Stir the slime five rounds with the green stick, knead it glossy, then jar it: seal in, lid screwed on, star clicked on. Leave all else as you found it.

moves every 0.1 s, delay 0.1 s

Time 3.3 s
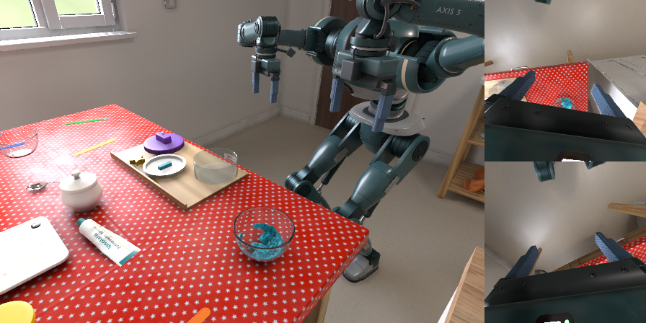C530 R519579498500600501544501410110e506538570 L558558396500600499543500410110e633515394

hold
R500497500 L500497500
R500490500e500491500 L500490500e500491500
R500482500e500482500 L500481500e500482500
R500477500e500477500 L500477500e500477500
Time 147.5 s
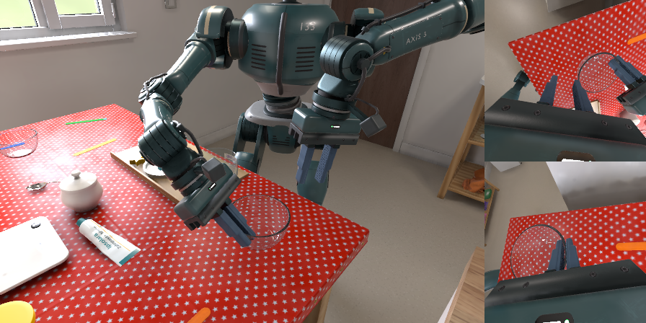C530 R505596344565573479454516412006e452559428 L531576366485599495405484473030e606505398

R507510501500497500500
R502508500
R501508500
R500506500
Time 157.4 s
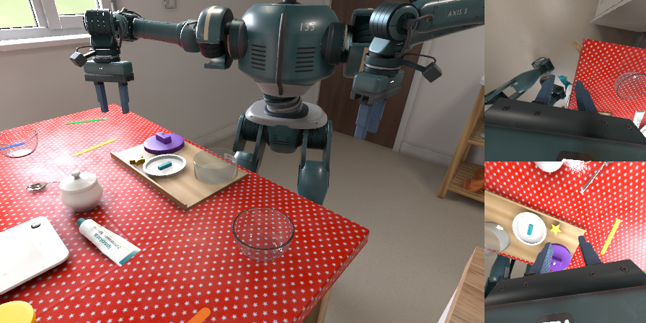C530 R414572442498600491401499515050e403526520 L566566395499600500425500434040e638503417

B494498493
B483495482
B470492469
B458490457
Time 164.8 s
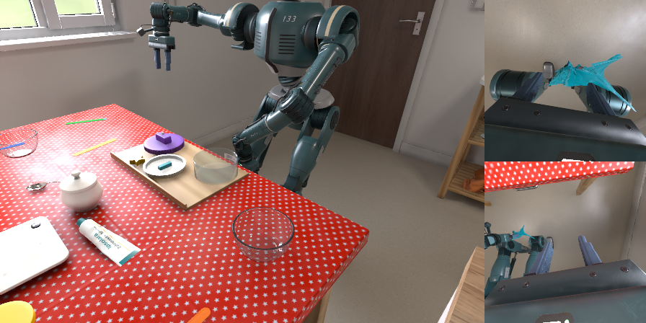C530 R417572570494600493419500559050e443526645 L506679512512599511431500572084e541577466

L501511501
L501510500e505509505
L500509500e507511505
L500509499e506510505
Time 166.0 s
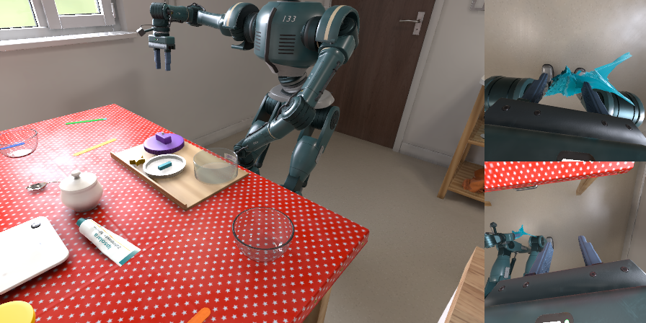C530 R417572570494600493419500559050e443526645 L507686513511599511431499573058e544583469

L500500500500500500490
L501500500499500500490
L501501500499500500490
L500501500500500500490
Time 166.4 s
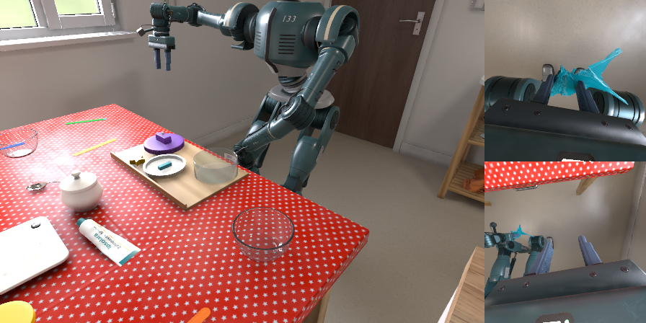C530 R417572570494600493419500559050e443526645 L507686513511599511431500573037e544583469

L500501500500500500490
L500500500500500500490
L500500500500500500490
L500500500500500500490
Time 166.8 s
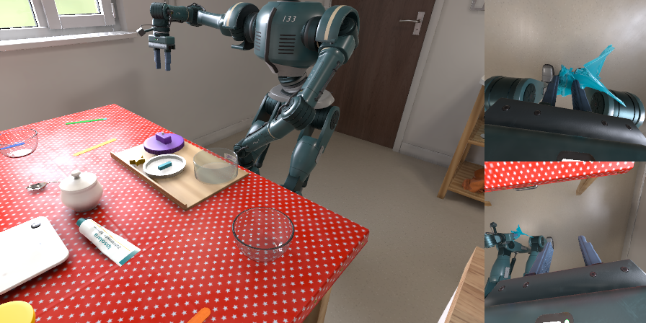C530 R417572570494600493419500559050e443526645 L507686513511599511432500573020e544583469

L500501500500500500490
hold
hold
hold
L500498500
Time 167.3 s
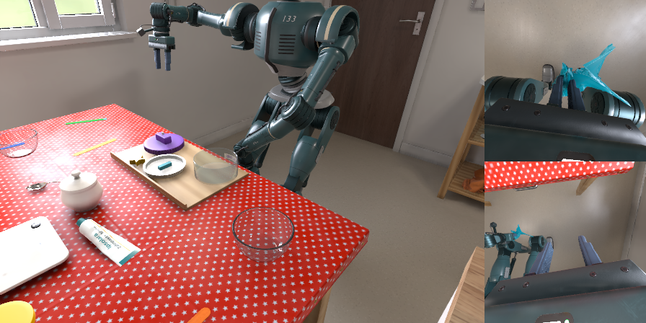C530 R417572570494600493419500559050e443526645 L507686513511599511432500573011e544583469

L500496500
L500494500
L500493501
L500492500
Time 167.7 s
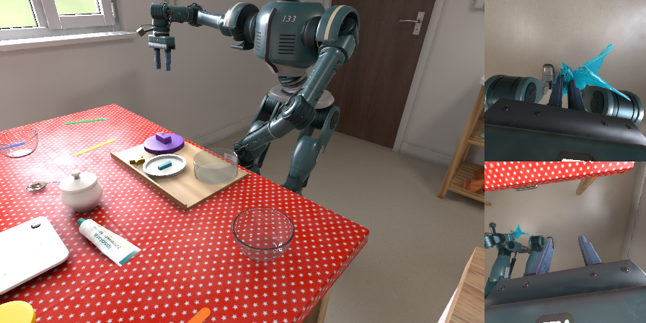C530 R417572570494600493419500559050e443526645 L507684513511599511432500573011e544582468

L500492500500500500497
L500492500
L500492500
L500494500500500500503
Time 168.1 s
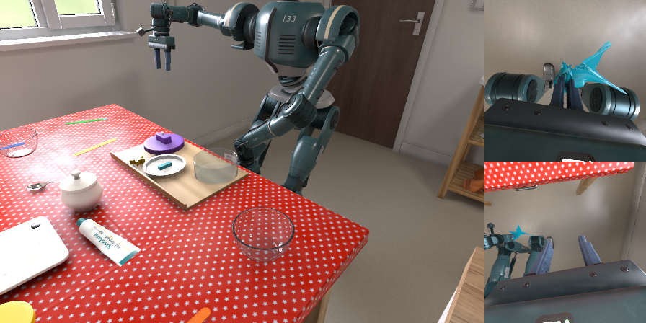C530 R417572570494600493419500559050e443526645 L507681513511599511432500573007e544580466

L500497500
hold
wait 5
L500499500
L499498500
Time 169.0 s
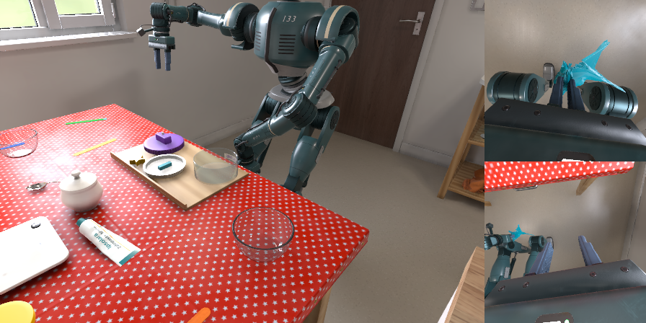C530 R417572570494600493419500559050e443526645 L507680513511599511432500573010e544579465

L499498500
hold
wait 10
L500500500500500500497
hold
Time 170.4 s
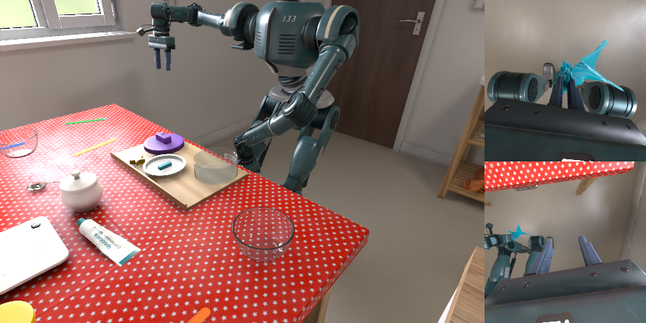C530 R417572570494600493419500559050e443526645 L507679513511599511432500573010e544579465

hold
hold
L500499501500500500503
L500497501
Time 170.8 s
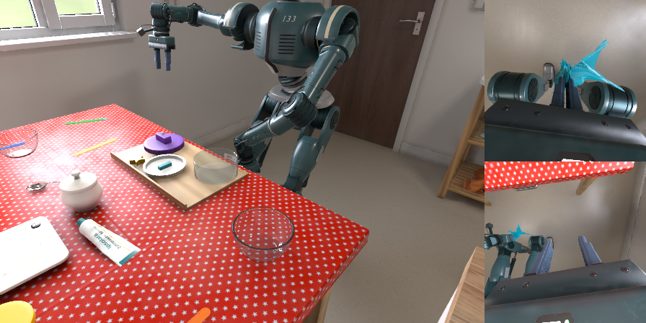C530 R417572570494600493419500559050e443526645 L507679513511599511432500573007e544579465

L500495500
L500493499500500500497
L500491500
L500490500500500500504
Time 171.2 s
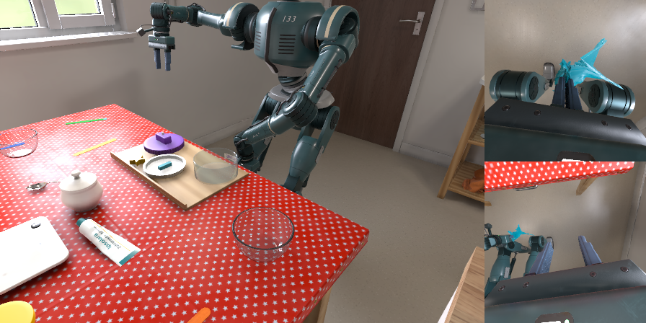C530 R417572570494600493419500559050e443526645 L507676513511599511432500573002e544578464

L500490500
L500490500
L500489500
L500488500
